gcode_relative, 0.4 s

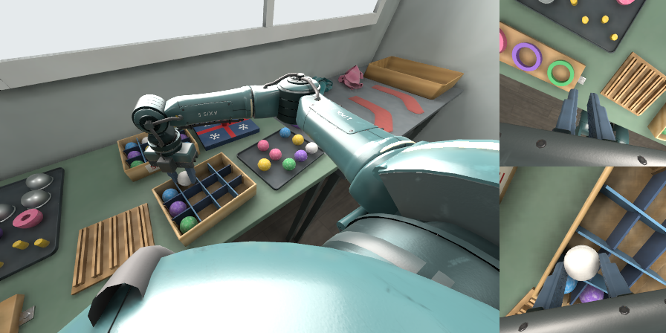R 458 -20 67, -1 -1 -100, -56 -83 1, 44. L 370 379 224, 0 0 -100, 33 -94 0, 15. Base. Head -29 48. Camera 98 -39 456, 58 -33 -74, -49 -87 0

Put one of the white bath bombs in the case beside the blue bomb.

T1 G91 G1 X0.3 Y0.2 Z-7.2 A0.0 B0.0 C0.0 S40.7
